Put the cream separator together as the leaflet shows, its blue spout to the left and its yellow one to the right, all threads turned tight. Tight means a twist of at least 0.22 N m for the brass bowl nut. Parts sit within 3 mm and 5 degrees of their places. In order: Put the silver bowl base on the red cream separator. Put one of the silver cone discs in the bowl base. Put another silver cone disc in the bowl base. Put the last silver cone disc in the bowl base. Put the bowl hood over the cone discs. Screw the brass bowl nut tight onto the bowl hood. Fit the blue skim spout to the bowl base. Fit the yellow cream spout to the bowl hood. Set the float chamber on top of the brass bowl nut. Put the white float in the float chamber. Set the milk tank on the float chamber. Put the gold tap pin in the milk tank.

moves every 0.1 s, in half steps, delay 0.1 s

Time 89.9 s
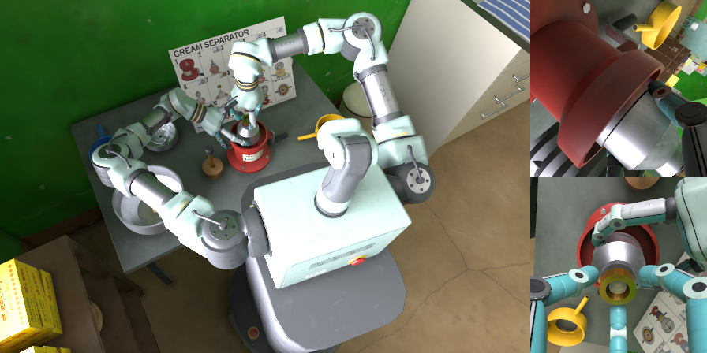C561 R490712419500600500459500591045t500470646i526516646m473515647e559641426 L487733420587549490534457583117t500542655i597444628m463473649e409689362

R501498498500396500500
R502498499500442500500
hold
hold
hold
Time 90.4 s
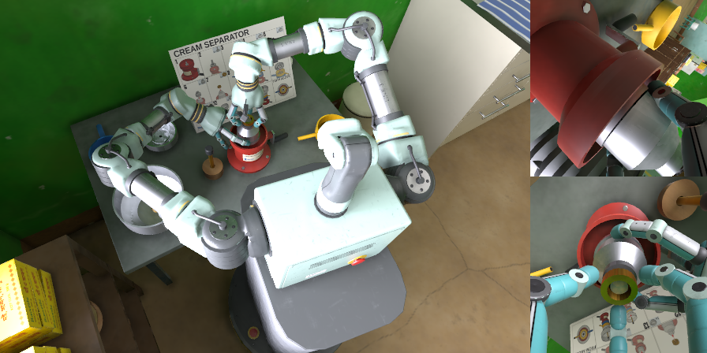C561 R490712419500600500417500556045t500470646i526516646m473515647e559640426 L487733420587549490534457583117t500542655i597444628m463473649e409689362

hold
R501496498500504500500t500504500i496497500m505498500
R499496498500508500500
R499496498500512500500i496497500
R501496498500518500500t500504500i496498500m504497500
R501498498500536500500i496498500m504497500
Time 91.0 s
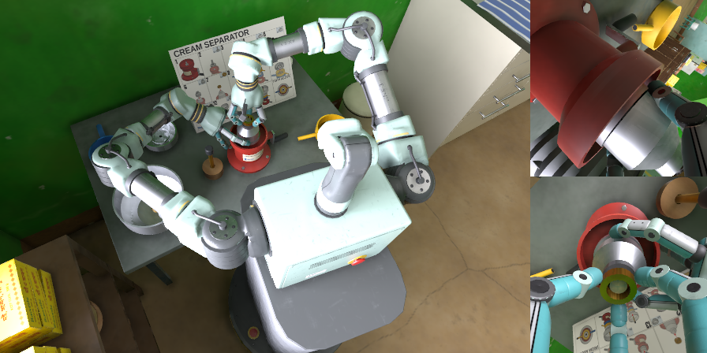C561 R490712419500600500419500559036t500473646i523513646m477513647e559640426 L487733420587549490534457583117t500542655i597444628m463473649e409689362

R501498498500560500500t500504501m503498500
R502498499500594500500t500503499i494496498m506497498
R502498499500622500500t500512495i484491492m515491492e500516506
R502498499500640500500t500515492i480489489m519489489
R501498498500650500500t500513494i484491492m514491492
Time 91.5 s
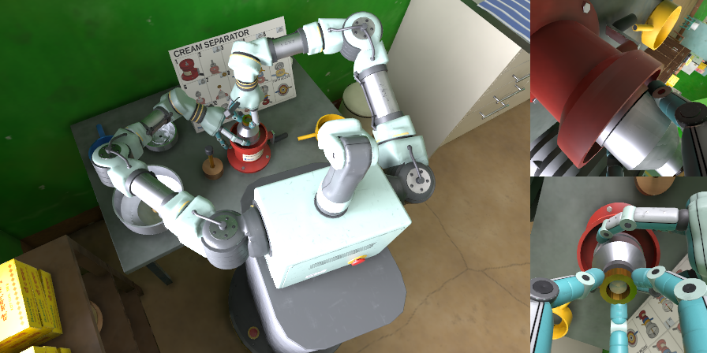C561 R490712419501600500472500596029t500476646i520511646m482511646e559641426 L487733420587549490534457583117t500542655i597444628m463473649e409689362

R501496498501652502500t500511495i486492493m513492493
R501496498502654499500t500513494i484490491m515491492
R501496498502654499500t500516493i481488489m518489490
R499496498500654500500t500518491i478487487m521488487
R500496500501652502500m521487487
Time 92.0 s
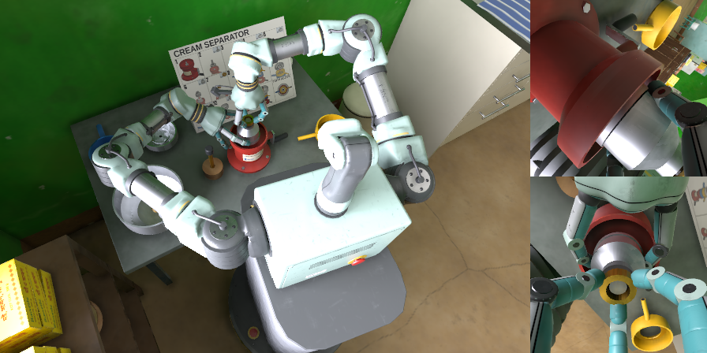C561 R491712419501600500562500579029t500476646i519511646m481510646e559643427 L487733420587549490534457583117t500542655i597444628m463473649e409689362

R500496500501652502500
R502496499500654500500t500518492i478486487m522487487
R502496499500654500500t500519491i478485486
R500496500500654500500m522486486
R500496500502654499500e502520508
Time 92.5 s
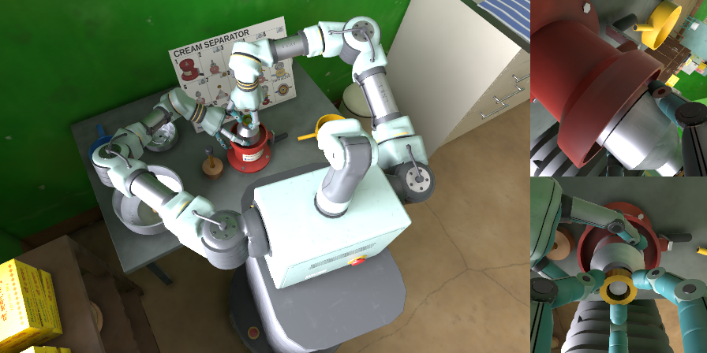C561 R490712419500600499599500485028t500477645i519512646m482511646e560645428 L487733420587549490534457583117t500542655i597444628m463473649e409689363

R501496502502654499500
R502496499500654500500
R502496501500654500500
R502496501500654500500
R502496501500654500500
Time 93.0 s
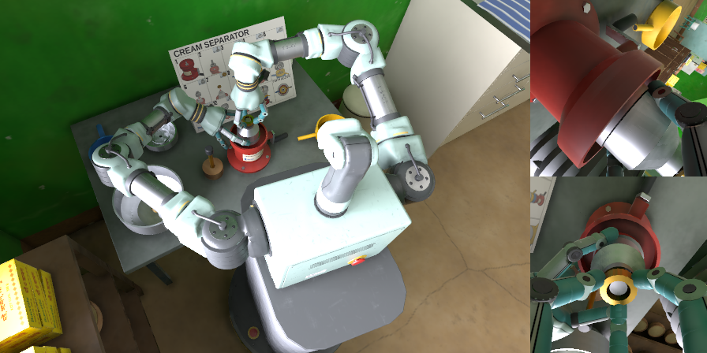C561 R490712419500600499535500406028t500477645i519512646m482511646e560649429 L487733420587549490534457583117t500542655i597444628m463473649e409689363

R502496501502654499500
R502496499502654499500
R502496499502654499500
R504496499500652500500
R504496499500652500500
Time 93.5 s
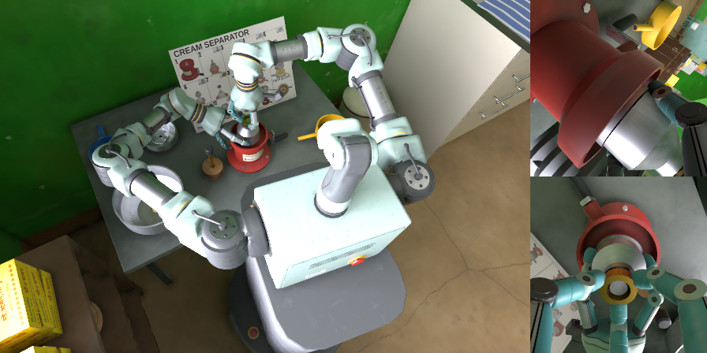C561 R490712419500600500435500424028t500477645i519512646m482511645e560652430 L487733420587549490534457583117t500542655i597444628m463473649e409689363

R504496499500654500500
R504496499500646500500i477484486m521486487e493534506
R502496499500606500500
R502496499500560500500
Rt500513494i484488491m514489492
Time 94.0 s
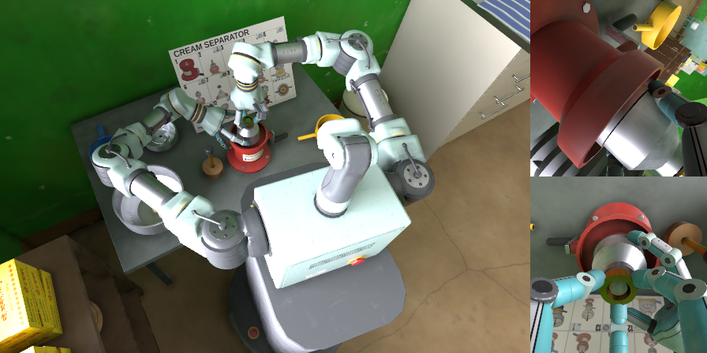C561 R490712419500600500400500507028t500477645i520511646m482511645e559658431 L487733420587549490534457583117t500542655i597444628m463473649e409689362

Rm513490493
hold
Rt500514494m514490492
R503496497500498500500t500507497i492494496m507495496
R503496497500492500500t500501500i499500500m501500500
R503496497500476500500t500499500i501501500m499501500
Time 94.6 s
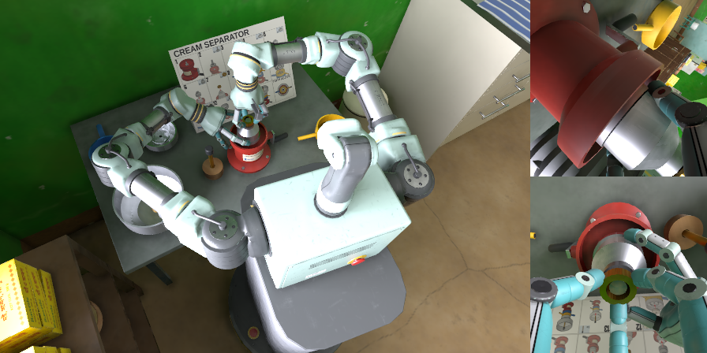C561 R490712419500600500401500513030t500476646i520511646m481511646e559658432 L487733420587549490534457583117t500542655i597444628m463473649e409689362

R503496497500450500500t500497500i502501500m498501500
R503496497500420500500t500496500i503501500m497501500
R504496499500388500500i503501500m497501500
R504496499500366500500t500499500m498501500
R502498499501354502500
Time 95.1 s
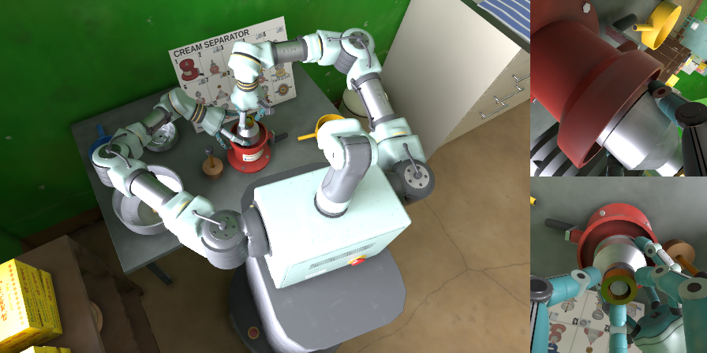C561 R490712419500600500406500466038t500471646i524513646m477512646e559656431 L487733420587549490534457583117t500542655i597444628m463473649e409689362

R501498498501348502500t500499500i502501500m498502500
R501498498500348500500m497502500
R503496497500346500500i502501500m497502500
R501496498500346500500t500499500
R502496499500346500500
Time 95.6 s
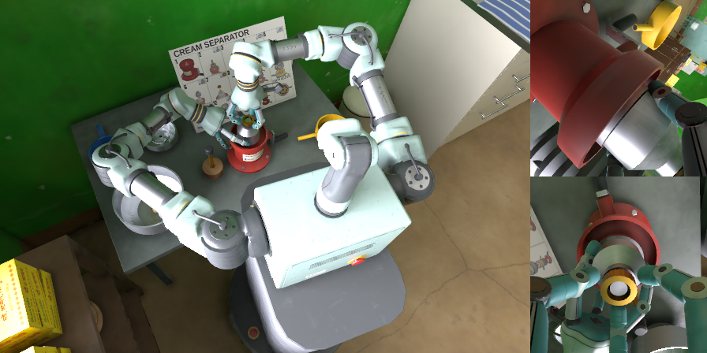C561 R491712419500600500482500402043t500470646i526515647m474514646e560651430 L487733420587549490534457583117t500542655i597444628m463473649e409689362

R502498499500346500500
R502498499501346502500
R501498498500348500500
R501498498500348500500
R501498498500348500500
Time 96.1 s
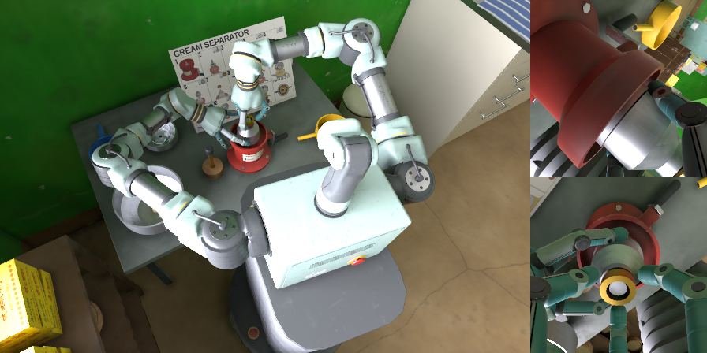C561 R491712419500600499578500437044t500470646i527515647m474515646e560647429 L487733420587549490534457583117t500542655i597444628m463473649e409689362

R501498498500346500500
R502498499500346500500
R502498499500346500500
R502496499500346500500
R503498497500346500500
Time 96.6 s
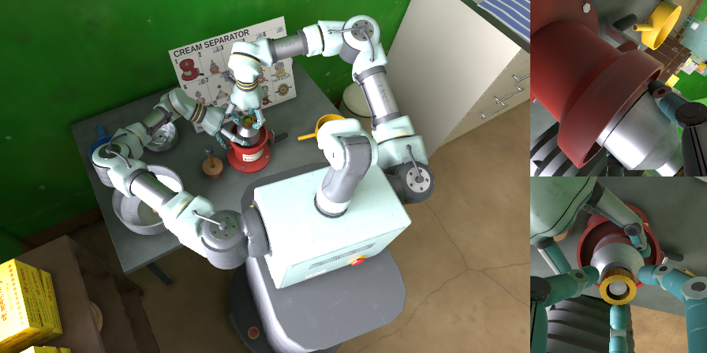C561 R490712419501600500593499537044t500470646i527515647m474515646e559644427 L487733420587549490534457583117t500542655i597444628m463473649e409689362

R503498497500346500500
R501498498498346501500
R502496499498346501500
R502498499500346500500
R502498499500346500500
